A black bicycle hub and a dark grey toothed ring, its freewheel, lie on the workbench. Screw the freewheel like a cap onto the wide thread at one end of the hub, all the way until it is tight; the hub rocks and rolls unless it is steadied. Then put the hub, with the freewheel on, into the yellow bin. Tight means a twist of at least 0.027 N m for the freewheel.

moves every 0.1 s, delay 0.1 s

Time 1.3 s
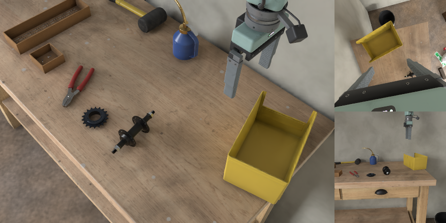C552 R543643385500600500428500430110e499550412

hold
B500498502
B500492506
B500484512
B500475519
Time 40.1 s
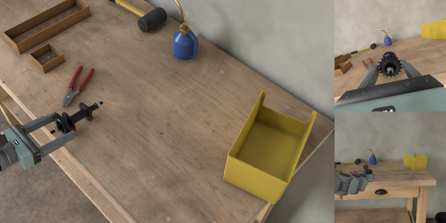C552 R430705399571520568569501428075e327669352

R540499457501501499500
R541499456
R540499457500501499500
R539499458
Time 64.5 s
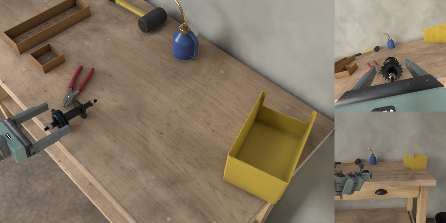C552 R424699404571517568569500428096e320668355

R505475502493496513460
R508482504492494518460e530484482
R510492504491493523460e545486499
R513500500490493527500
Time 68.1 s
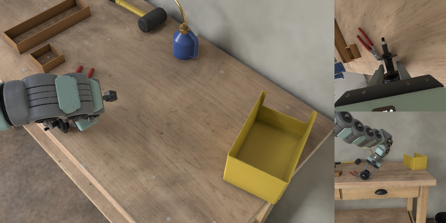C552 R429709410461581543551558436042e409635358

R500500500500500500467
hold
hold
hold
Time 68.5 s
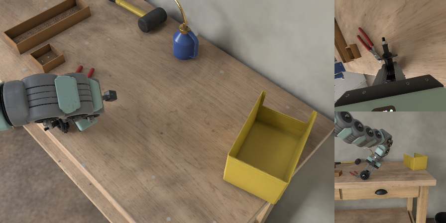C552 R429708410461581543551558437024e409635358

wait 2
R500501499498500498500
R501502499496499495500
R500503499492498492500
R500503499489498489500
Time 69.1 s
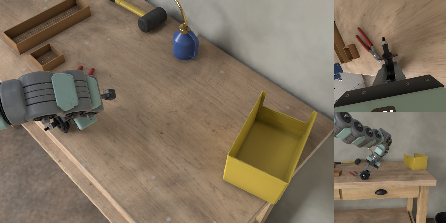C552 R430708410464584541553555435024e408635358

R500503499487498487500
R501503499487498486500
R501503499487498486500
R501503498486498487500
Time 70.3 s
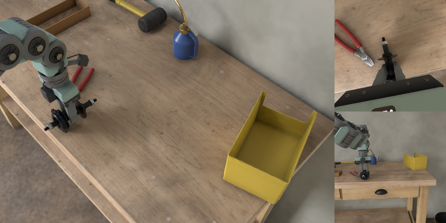C552 R430709410503600498570497428024e395633367

R501502498496499496500
R500501499494499494500
R501501498492499492500
R500502499493499493500
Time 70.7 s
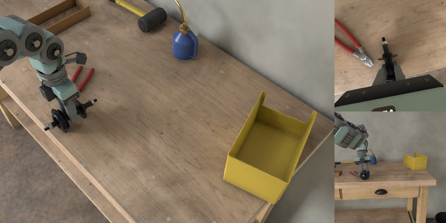C552 R431709409508599493570490429024e394633370

R501502498495499495500
R501502498
hold
hold
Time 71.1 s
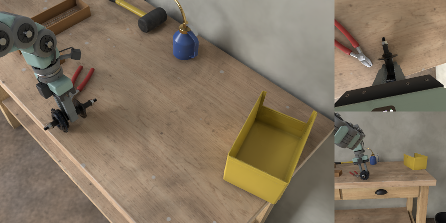C552 R431709409515598486570480431024e391633373

R501499498
R502494497499499499500e503492497
R505485499500496500500e508484495
R509477499500492501500e511480494
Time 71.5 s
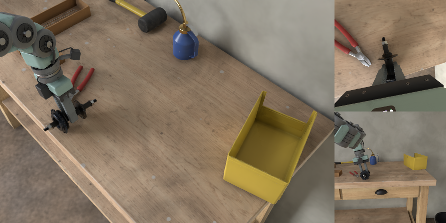C552 R431708408516598486570479432024e392632372

R514469497500487503500
R519465495501482504500
R527463494501476505500
R530465492501472505500
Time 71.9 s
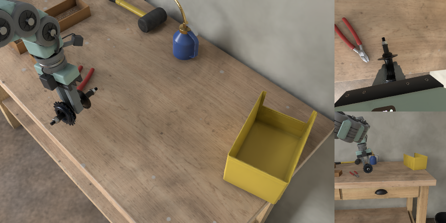C552 R438695407514599490585483449024e398623368

R533467492501471505500
R535470490501470505500
R537473489500470505500
R537473489500470504500
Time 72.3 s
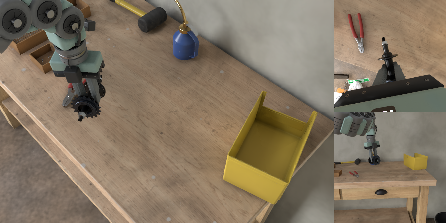C552 R452682403508600497599492490024e406613367

R533475490500473504500
R528479491500477503500
R521485494500483502500
R514490496499489501500
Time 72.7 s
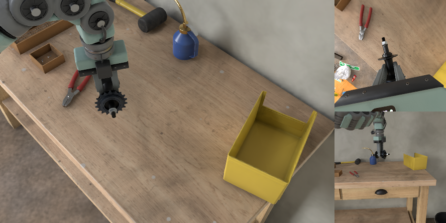C552 R465673399501600501596499527024e415605373

R507495497499494500500
hold
hold
hold
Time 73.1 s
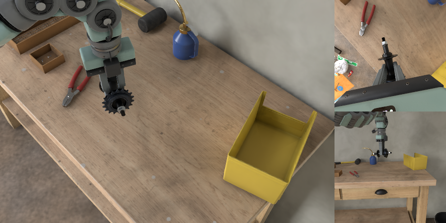C552 R467671398500600500594500534024e418602377

hold
hold
R501498501
R501497501
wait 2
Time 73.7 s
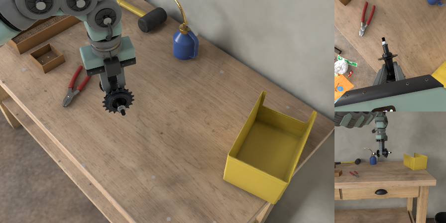C552 R468671398501600500594499534024e418602377

hold
B500501499
B502506496
B503512492
B505518487
B507524483
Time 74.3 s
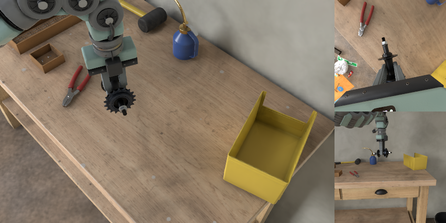C552 R469671399501600500594499533024e419602378

B509529479
B510535475
B512540471
B514545468
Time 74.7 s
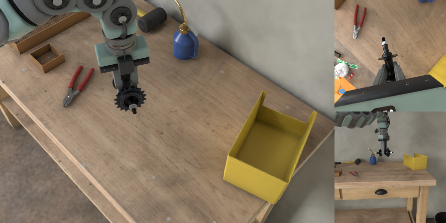C552 R476671400501600500596499527024e425602382

B515549465
B516553462
B518556459
B519559457
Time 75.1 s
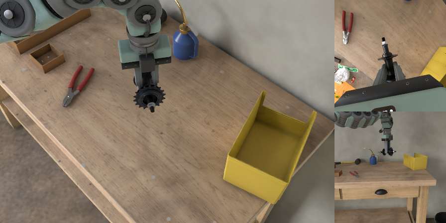C552 R489671402501600500599499516024e436602389

B520562455
B520565453
B521567452
B522568451
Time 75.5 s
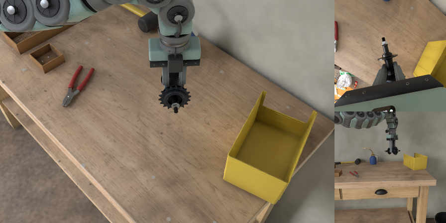C552 R506671401501600500600499503024e452602396

B522568451
B522568451
B522568451
B522567451
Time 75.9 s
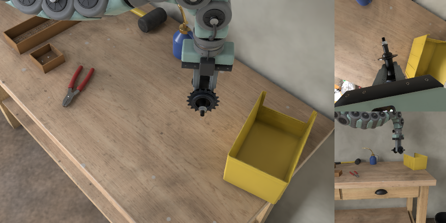C552 R524671398501600500599500487024e470602402

B521565452
B520563454
B519561456
B518558458
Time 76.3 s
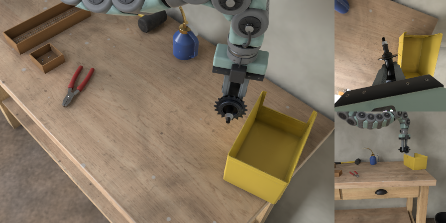C552 R541671392501600500596499473024e488602404

B517555461
B516551464
B514547467
B512542470
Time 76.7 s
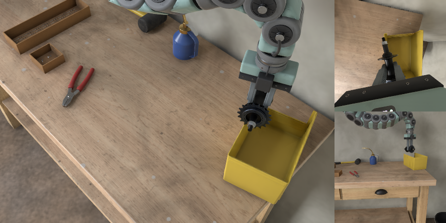C552 R555671386501600500592499461024e503602404

B511537473
B510531477
B508526481
B505520485
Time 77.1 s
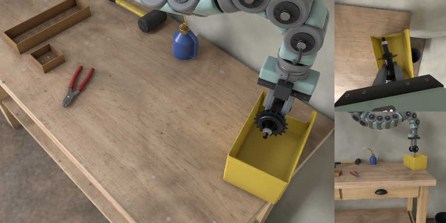C552 R563671380501600500589499454024e514602403

B504514490
B502508494
hold
hold
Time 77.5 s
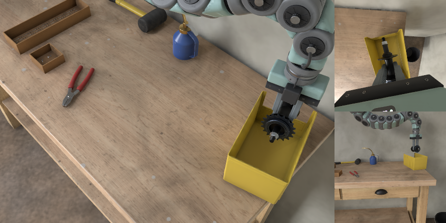C552 R567671378501600500587499451024e518602402

hold
hold
R500504500
R500511500
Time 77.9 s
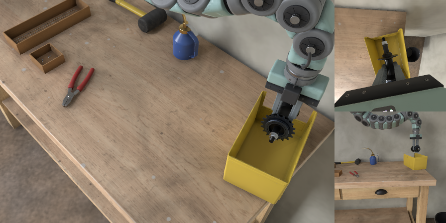C552 R566671378500600500587499451024e518602402

R500521500
R500529499
R498537499500501500500
R498543499
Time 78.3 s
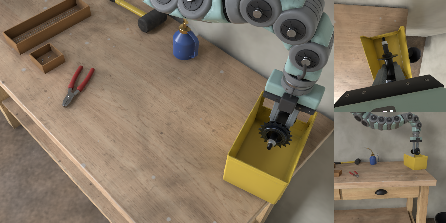C552 R566680378500600500587500451024e518607403

R499543499499501500500
R499540500e506516510
R499532499
R500524499
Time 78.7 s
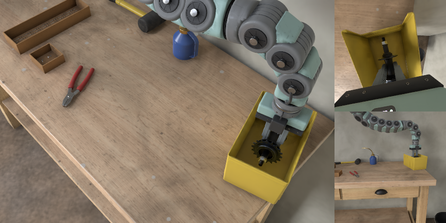C552 R566699378500600501586501450024e520616406

R500516499
R500510499
R499505500
R500502500
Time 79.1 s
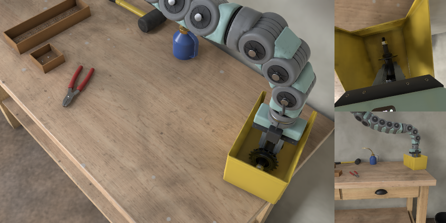C552 R566707378500600500586500450024e522619408

hold
hold
hold
R500500500500500500522
hold
